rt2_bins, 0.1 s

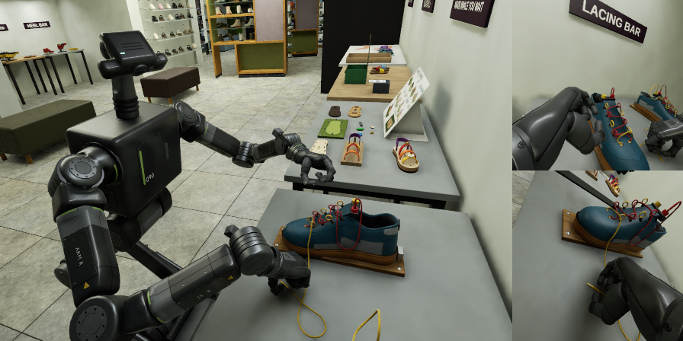R 536 -162 2, 0 0 -100, 55 83 0, 6, tips 17 32 106, 18 62 108, 6 43 74, -10 40 66, -21 39 60. L 571 83 150, 21 -83 -51, -91 1 -41, 4, tips 18 -33 107, 18 -61 108, 6 -43 74, -10 -40 66, -21 -39 59. Base. Camera 668 -660 607, -31 82 -47, 94 32 -6

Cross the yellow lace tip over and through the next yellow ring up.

0 128 128 128 128 128 128 240 128 128 128 128 128 128 128 128 128 128 128 128 128 128 128 128 128 128 128 128 128 244 128 128 128 128 128 128 128 128 128 128 128 128 128 128 128 128 128 128
